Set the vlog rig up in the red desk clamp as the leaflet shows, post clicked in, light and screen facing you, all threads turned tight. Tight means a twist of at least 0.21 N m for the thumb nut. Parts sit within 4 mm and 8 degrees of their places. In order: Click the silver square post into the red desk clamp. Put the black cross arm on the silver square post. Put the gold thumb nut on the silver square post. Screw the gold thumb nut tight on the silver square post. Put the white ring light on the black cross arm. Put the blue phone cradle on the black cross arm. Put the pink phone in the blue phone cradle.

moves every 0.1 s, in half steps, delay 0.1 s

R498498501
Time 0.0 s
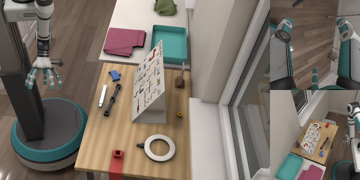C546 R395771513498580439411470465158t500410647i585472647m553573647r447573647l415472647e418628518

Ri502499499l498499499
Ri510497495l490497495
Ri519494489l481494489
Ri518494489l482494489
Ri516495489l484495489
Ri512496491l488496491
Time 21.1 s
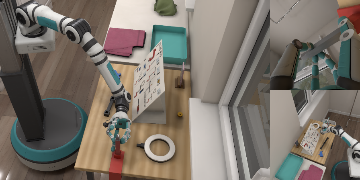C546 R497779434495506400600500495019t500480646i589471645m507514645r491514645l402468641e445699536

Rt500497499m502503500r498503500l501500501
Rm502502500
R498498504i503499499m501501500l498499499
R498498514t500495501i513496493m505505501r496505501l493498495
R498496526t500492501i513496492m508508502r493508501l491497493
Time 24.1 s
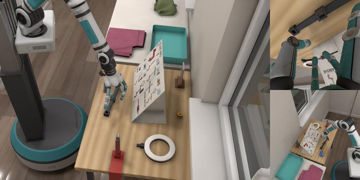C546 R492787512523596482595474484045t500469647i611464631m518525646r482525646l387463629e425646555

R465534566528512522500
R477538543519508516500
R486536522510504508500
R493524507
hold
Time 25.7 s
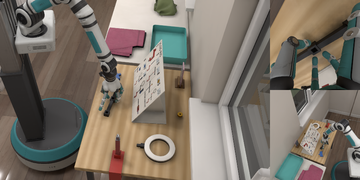C546 R486806525508600498596491473045t500469647i611464631m518525646r482525646l387463629e435657552

R497504500
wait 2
Rt500502499i502499498m500499500r501499500
Rt500506499m498497500r503496500
Rt500509500m496494500r505494500
Rt500511500m494492500r506492500
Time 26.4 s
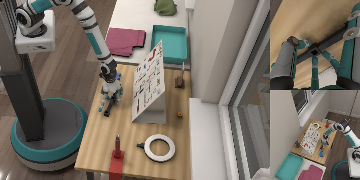C546 R486808525508600498596491473042t500471646i611464631m517524646r483524646l387463629e435658552

Rt500502499m498498499r502498499l501500501
Rt500510494i499500500m494492495r506491495l503501502
Rt500520487i497501503m489485490r511484489l505502505
Rt500526483i494502505m487481487r514480486l506502505
R498498501i494502505l506502505
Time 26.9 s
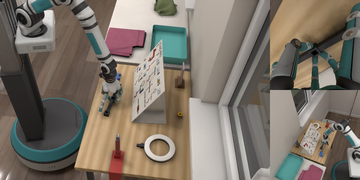C546 R486808525508600498596491473026t500479645i608465634m512518645r488518645l390464632e435658552

Rt500525484i494502504m491482489r510481488l507502506
Ri495502504m495482491r505481490l505502504
Rt500525483i496502503m496482491r504481490
Ri495502503l502501501
R498494501i498501502m497482490r504480489
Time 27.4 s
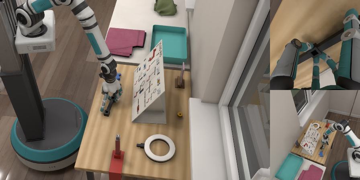C546 R486808525508600498596491473022t500479645i601467640m508516644r492517644l399467639e435658552

R498480501i497501501m497481490r503480489
R497460500i497501502m498481490r502479489l504501502
R493438497495498496500t500526483l505502503
R489424495493496493500i496501502m499480490r502479489l506502503
R485414493489492488500i498500501r501479489l505501503
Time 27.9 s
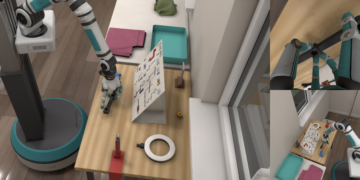C546 R486798524510599496596489474022t500479645i596469643m508516644r492516644l404469642e429649555

R480408489487488485500
R476406487486486488500i498500501m500480490l504501502
R475406486488484494500t500526483i499501501m501480491r500479490l502501501
R476408483495482503500
R475410478501480512500m502480491r499479490l501500500
